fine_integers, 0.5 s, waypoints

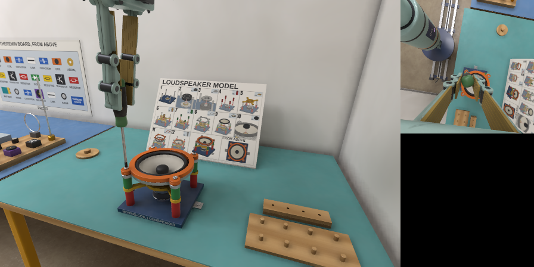R 471 -278 286, 0 11 -99, 100 2 1, 33. Camera 95 -565 375, 89 27 -36, 30 -95 2
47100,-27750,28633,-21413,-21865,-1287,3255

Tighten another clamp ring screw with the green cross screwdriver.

46659,-27508,28231,-28607,-11998,-1732,2367
